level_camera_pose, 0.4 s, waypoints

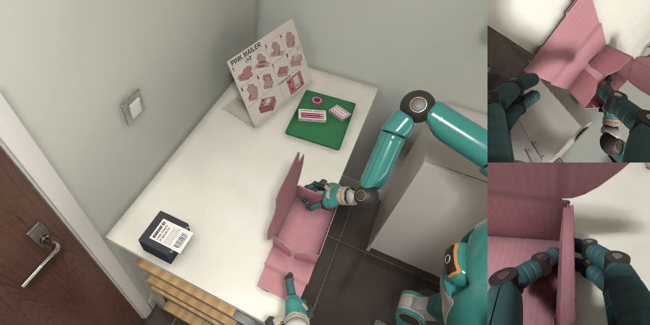R 220 1051 685, -67 61 42, 40 -19 90, 4, tips 0 -17 143, 12 5 146, -12 2 142. L 148 1010 334, 12 67 73, -33 -67 67, 71, tips 0 44 145, 12 -43 147, -12 -43 147. Base. Camera 1880, 0 78 62, 100 0 0
R555763421433561542540481590004t500500500i500500500m500500500 L537753334512567573467433567071t500500500i500500500m500500500 B500500500

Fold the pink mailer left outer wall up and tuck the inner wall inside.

R555765422432558545541479589000t500522490i500477487m500491495 L538754323503563578501422563071
